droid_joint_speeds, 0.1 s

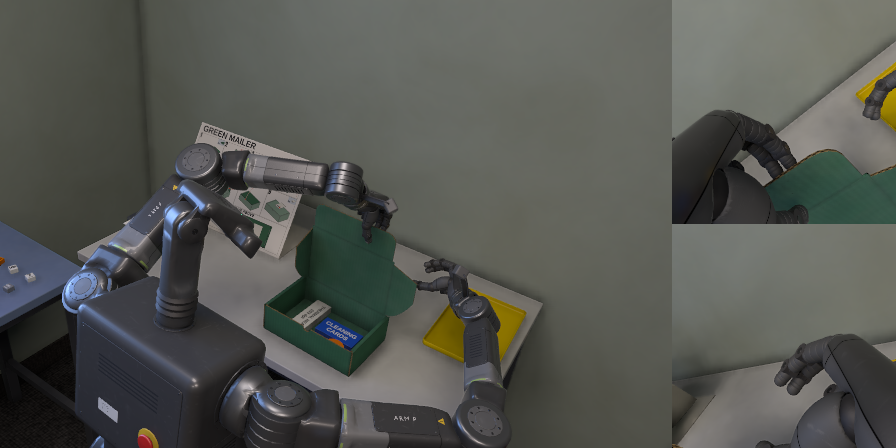R joints 88 54 -77 81 138 -27 11, 656 -178 193, 7 92 -40, 99 0 17, 50, tips 15 14 124, 23 79 125, 6 79 126, -10 40 66, -21 40 59. L joints 130 5 -95 75 76 -80 72, 591 -65 293, 17 0 -98, -98 1 -17, 31, tips 15 -24 124, 23 -70 125, 6 -70 125, -10 -40 66, -21 -39 59. Torso joints 189. Base. Camera -464 -601 1016, 73 45 -52, 57 -81 10

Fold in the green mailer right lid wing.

[0.00, 0.00, 0.00, 0.00, 0.00, 0.00, 0.00, 0.48, 0.000, 0.000, 0.000, 0.000, 0.000, 0.000, 0.000, 0.000, 0.000, 0.000, 0.000, 0.000, 0.000, 0.000, 0.000, 0.00, 0.00, 0.00, 0.00, 0.00, 0.00, 0.00, 0.77, 0.000, -0.010, 0.000, 0.000, 0.010, 0.000, 0.000, 0.012, 0.000, 0.000, 0.000, 0.000, 0.000, 0.000, 0.000, 0.000, 0.000, 0.000, 0.00]
